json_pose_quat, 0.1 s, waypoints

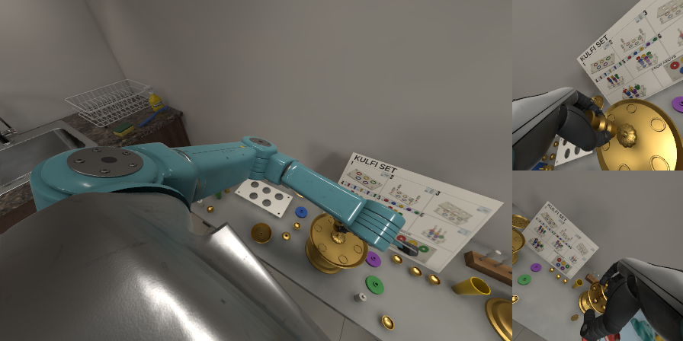R 406 -350 413, 0 0 -100, 98 20 0, 34, tips 15 13 110, 15 81 111, 6 43 75. L 424 61 214, 0 1 -100, -85 -52 0, 18, tips 17 -30 124, 24 -63 125, 6 -63 125. Base. Head 48 47. Camera 82 58 696, 46 50 -73, 74 -67 0
{"right": {"position": [0.406, -0.350, 0.413], "rotation": [0.000, -0.632, -0.775, -0.001], "gripper": 0.034, "thumb": [0.015, 0.013, 0.110], "index": [0.015, 0.081, 0.111], "middle": [0.006, 0.043, 0.075]}, "left": {"position": [0.424, 0.061, 0.214], "rotation": [0.002, -0.872, 0.489, 0.002], "gripper": 0.018, "thumb": [0.017, -0.030, 0.124], "index": [0.024, -0.063, 0.125], "middle": [0.006, -0.063, 0.125]}, "base": [0.000, 0.000, 0.000], "head": [0.831, 0.820]}

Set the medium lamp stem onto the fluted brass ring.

{"right": {"position": [0.406, -0.350, 0.412], "gripper": 0.035, "thumb": [0.015, 0.012, 0.110], "index": [0.015, 0.081, 0.112]}, "left": {"position": [0.422, 0.046, 0.214], "rotation": [0.001, -0.875, 0.483, 0.000], "gripper": 0.003, "thumb": [0.017, -0.044, 0.119], "index": [0.022, -0.055, 0.123], "middle": [0.006, -0.052, 0.120]}, "head": [0.822, 0.823]}
